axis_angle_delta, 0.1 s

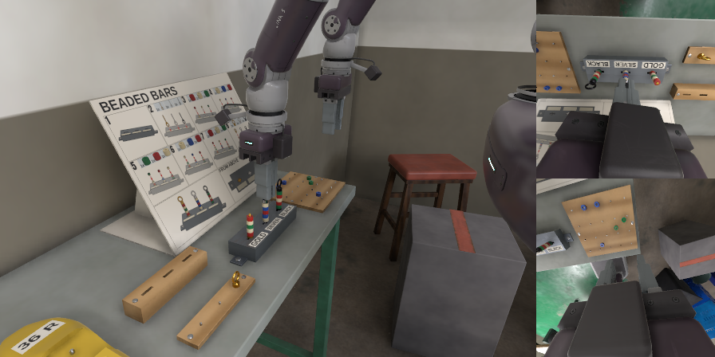R 453 -275 160, 0 0 -100, -1 -100 0, 40. L 488 -4 95, 0 0 -100, 16 99 0, 3. Base. Camera 206 540 389, 42 -82 -40, -89 -46 1

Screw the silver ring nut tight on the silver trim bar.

right position: 0.0 0.0 0.0
left rotation: 0.63 0.77 0.00 0.1; gripper: 2.7
base: 0.0 0.0 0.0
